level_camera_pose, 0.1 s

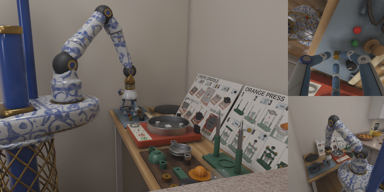R -78 414 1358, 1 100 -1, 96 0 28, 31, tips 0 -23 146, 20 12 147, -21 12 147. Base. Camera 462, 0 22 98, 100 0 0
R480603590501600499596500528031t500500500i500500500m500500500 B500500500

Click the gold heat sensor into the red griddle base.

R481607590501600499596500528011t500511501i490494500m510494500
